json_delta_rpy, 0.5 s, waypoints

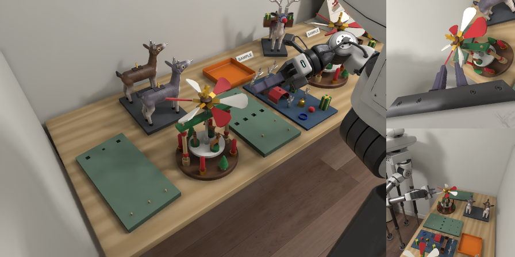R 555 34 263, 6 94 -33, 65 -29 -71, 20. Base. Camera 43 370 679, 71 -22 -67, -33 -94 -4

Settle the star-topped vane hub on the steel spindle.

{"arm": {"position": {"x": 9.2, "y": 28.4, "z": 26.5}, "rotation": {"roll": -21.1, "pitch": -11.4, "yaw": 25.7}}, "base": {"forward": 0.0, "left": 0.1, "turn_left": 0.0}}
